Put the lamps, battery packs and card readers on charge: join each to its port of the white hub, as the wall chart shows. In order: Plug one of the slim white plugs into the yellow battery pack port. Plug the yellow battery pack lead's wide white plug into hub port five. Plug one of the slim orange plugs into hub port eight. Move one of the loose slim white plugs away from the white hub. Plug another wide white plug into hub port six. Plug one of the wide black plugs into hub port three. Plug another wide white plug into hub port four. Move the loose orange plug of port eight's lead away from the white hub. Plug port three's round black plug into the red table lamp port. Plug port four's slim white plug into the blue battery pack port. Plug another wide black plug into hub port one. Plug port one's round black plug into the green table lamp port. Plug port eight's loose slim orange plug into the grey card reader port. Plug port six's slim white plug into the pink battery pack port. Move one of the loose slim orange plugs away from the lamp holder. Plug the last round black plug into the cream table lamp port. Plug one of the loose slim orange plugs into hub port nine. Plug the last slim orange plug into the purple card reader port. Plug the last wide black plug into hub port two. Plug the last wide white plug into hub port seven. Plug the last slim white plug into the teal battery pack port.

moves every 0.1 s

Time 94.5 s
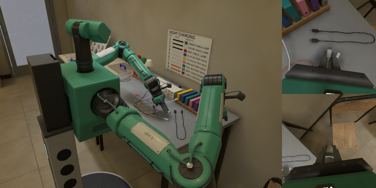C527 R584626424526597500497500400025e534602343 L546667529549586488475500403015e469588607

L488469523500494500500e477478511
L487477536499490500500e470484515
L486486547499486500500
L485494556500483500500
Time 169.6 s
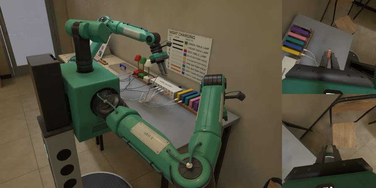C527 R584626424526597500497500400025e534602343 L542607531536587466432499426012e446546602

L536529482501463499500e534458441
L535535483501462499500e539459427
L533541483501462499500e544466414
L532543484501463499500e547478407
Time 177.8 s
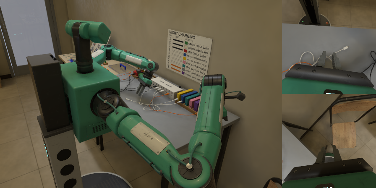C527 R584626424525597500497500400025e534602343 L498658571454587483465500594022e441598623

L464500524500537501500e486490504
L464501523500536500500e484483503
L466501522501535500500e482484503
L470502520501532500500e482489503
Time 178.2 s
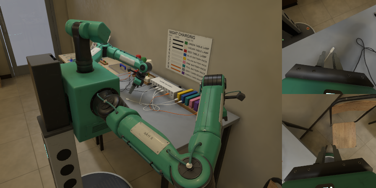C527 R584626424525597500497500400025e534602342 L484659581452587508516500599025e434593625

L475506517500526501500e484495503
L482510512500519501500
L489511507500511500500
L495508503500505500500
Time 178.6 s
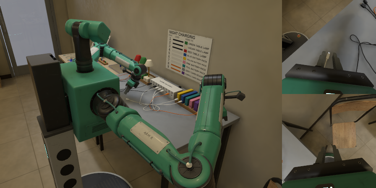C527 R584626424526597500497500400025e534602342 L478663586454587520539500592025e429593627

L498505501
hold
L499501500
hold
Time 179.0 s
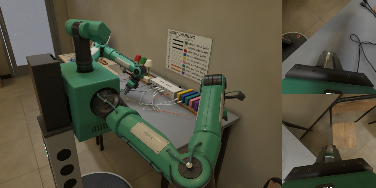C527 R584626424526597500497500400025e534602343 L478664586454587520539500592025e429594627

hold
hold
L501505499500501500500
L504511499500502500500
L505516498500502500500
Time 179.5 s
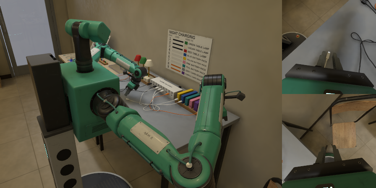C527 R584626424526597500497500400025e534602342 L479667586454587521541500591025e430595626

L505518498500502500500
L502518499
L500514500
L499509500
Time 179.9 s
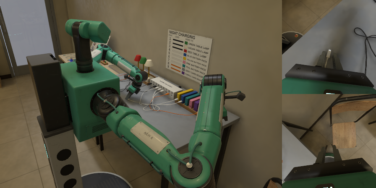C527 R584626424526597500497500400025e534602342 L480674585454586521542500591025e433599626

L499504500
L499501500
hold
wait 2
L499500500500500500497
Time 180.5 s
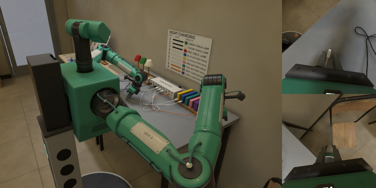C527 R584626424526597500497500400025e534602342 L480675585455587521542500591025e433599626

hold
L499499500500500500497
L499499500
L499499500500500500497
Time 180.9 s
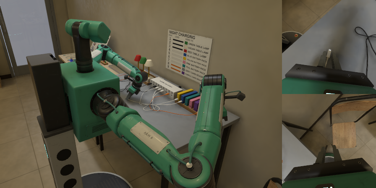C527 R584626424526597500497500400025e534602342 L480675585454586521542500591016e433599626

hold
L499500500500500500497
hold
L499500500500500499497
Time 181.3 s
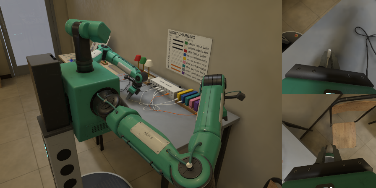C527 R584626424526597500497500400025e534602342 L480675585454586521542500591013e433599626

hold
hold
L499501500500500500496
L499502500500500500509
L499504500
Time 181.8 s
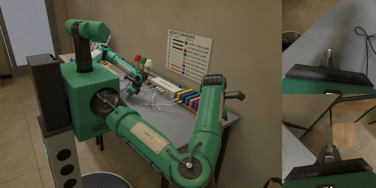C527 R584626424526597500497500400025e534602342 L481675585455587521542500591013e433599626

L499506500
L499506500500500500509
hold
hold
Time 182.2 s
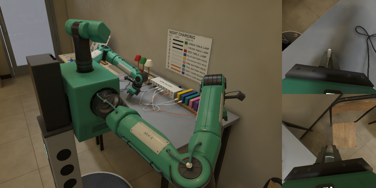C527 R584626424526597500497500400025e534602343 L481676585454586522542500591013e434600626

L499501500500500500490e501498500
L499500500e501498500
L499499500e499498501
L499499500500500499500e500497500
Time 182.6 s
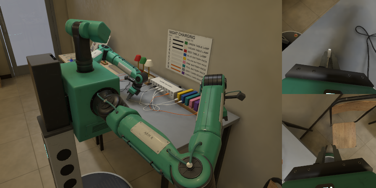C527 R584626424525597500497500400025e534602343 L481676585454586522542500591012e434599626

L499495500e501497499
L501490500500499500500
L505480500500496500500
L509470500500493500500
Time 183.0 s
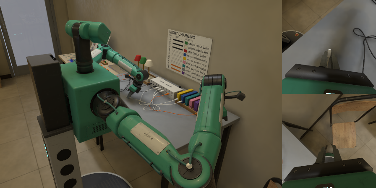C527 R584626424526597500497500400025e534602343 L482670585454586520539500592012e434597626

L513461499500487500500
L517457499500482500500
L520459498500476500500e508482496
L523464495500472500500e512484495
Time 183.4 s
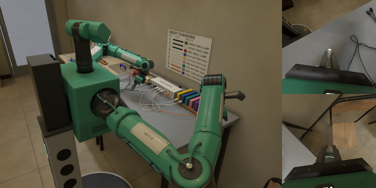C527 R584626424526597500497500400025e534602343 L490653584450587506511500599012e436591625

L525471492500468500500e513489495
L526476490500466500500e510493496
L527478490500464500500e509493496
L527479490500464500500e506493497
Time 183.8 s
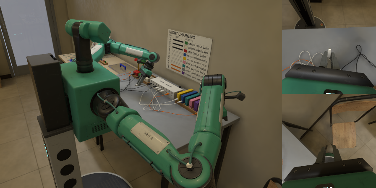C527 R584626424526597500497500400025e534602343 L502643580453586481462500593012e440586623

L527479490500463499500e503493498
L528479490501464499500e502493498
L529478490501464500500e502493498
L529479490500464500500e501492498
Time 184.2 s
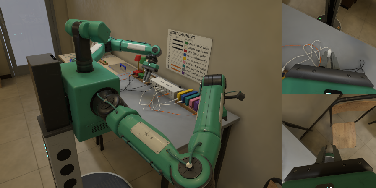C527 R584626424526597500497500400025e534602342 L514634575469587461421499561012e441583622

L530480491500463499500e499491498
L529482491500463499500e498490498
L528486488500464499500e498490498
L527492485500464499500
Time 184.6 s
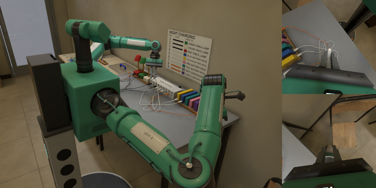C527 R584626424526597500497500400025e534602342 L526628570493587451401500514012e439579621

L526500481500464500500
L525505480500463500500e499492498
L524508478501463499500e502486495
L523509477501464499500e505482493
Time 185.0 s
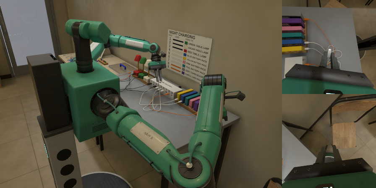C527 R584626424525597500497500400025e534602342 L537630561519587454408500462012e439574620

L522510477500464499500e510478489
L522511479500464499500e515472484
L522511479501464500500e522464476
L521510479501463500500e528456466
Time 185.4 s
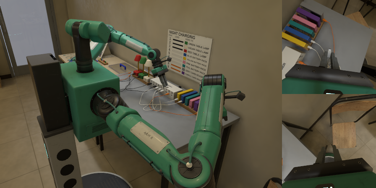C527 R584626424526597500497500400025e534602342 L547635552539587470439500421012e445563613

L520510480501464500500e533450455
L520511480501464499500e539447441
L521513481500463500500e544453431
L522516483500463500500e545474438
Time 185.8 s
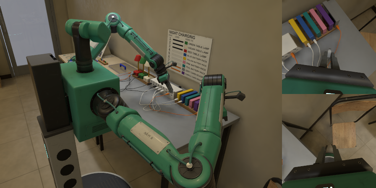C527 R584626424526597500497500400025e534602342 L556640543549587493487500401012e459542590

L526522486501464500500e548504457
L530529488500465499500e551529475
L532534491500467499500e550546487
L532537493500470499500e547555491
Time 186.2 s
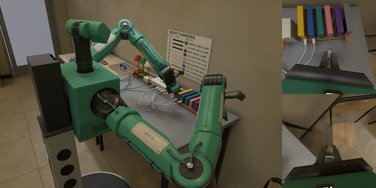C527 R584626424526597500497500400025e534602343 L568653538546587517534500406012e479550576

L527535496500476499500e539549489
L521529500500484499500
L514521502500491499500
L508514503e510522500
